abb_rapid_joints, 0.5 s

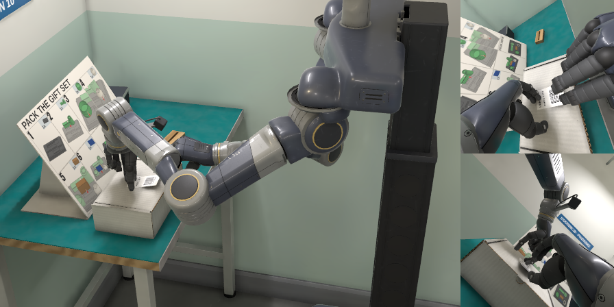R joints -32 8 -27 100 -68 -56 57, 473 83 123, 75 1 -66, 64 22 74, 29, tips 14 22 125, 24 66 125, 7 66 125, -10 40 66, -21 39 59. L joints 29 69 -69 71 77 -80 -31, 555 108 101, -8 18 -98, -39 90 20, 47, tips 15 -16 124, 23 -78 126, 6 -78 125, -10 -40 66, -22 -39 60. Torso joints 551. Base. Camera -47 1458 1057, 21 -83 -52, -97 -23 -3
T_ROB_R: MoveAbsJ [-31.9,8.4,-27.3,99.6,-67.9,-55.7,56.5], vmax, fine, tool0;
T_ROB_R: g_MoveTo 28.7;
T_ROB_R: Set_thumb [14.2,22.5,124.6];
T_ROB_R: Set_index [23.8,66.0,125.3];
T_ROB_R: Set_middle [6.6,66.5,124.9];
T_ROB_R: Set_ring [-10.1,40.0,66.0];
T_ROB_R: Set_little [-21.5,38.7,59.2];
T_ROB_L: MoveAbsJ [29.3,69.4,-69.4,71.4,76.6,-79.8,-31.0], vmax, fine, tool0;
T_ROB_L: g_MoveTo 47.0;
T_ROB_L: Set_thumb [15.2,-15.9,124.0];
T_ROB_L: Set_index [23.4,-77.6,125.5];
T_ROB_L: Set_middle [6.0,-78.0,125.1];
T_ROB_L: Set_ring [-9.9,-40.1,66.3];
T_ROB_L: Set_little [-21.6,-39.2,59.8];
Set_torso [550.7];
Set_base [0.0,0.0,0.0];

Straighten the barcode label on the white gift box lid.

T_ROB_R: MoveAbsJ [-34.1,8.4,-27.0,119.5,-49.1,-75.5,35.8], vmax, fine, tool0;
T_ROB_R: g_MoveTo 24.6;
T_ROB_R: Set_thumb [15.3,26.7,124.5];
T_ROB_R: Set_index [23.8,65.7,125.3];
T_ROB_R: Set_middle [6.6,66.5,124.8];
T_ROB_R: Set_ring [-10.2,40.0,66.2];
T_ROB_R: Set_little [-21.2,38.6,59.0];
T_ROB_L: MoveAbsJ [31.5,68.8,-71.0,75.6,76.3,-79.8,-28.6], vmax, fine, tool0;
T_ROB_L: g_MoveTo 47.8;
T_ROB_L: Set_thumb [15.3,-15.8,124.0];
T_ROB_L: Set_index [23.2,-79.9,125.7];
T_ROB_L: Set_middle [6.6,-77.1,125.2];
T_ROB_L: Set_ring [-9.9,-40.5,66.1];
T_ROB_L: Set_little [-21.4,-39.2,59.1];
Set_base [0.2,0.0,0.0];
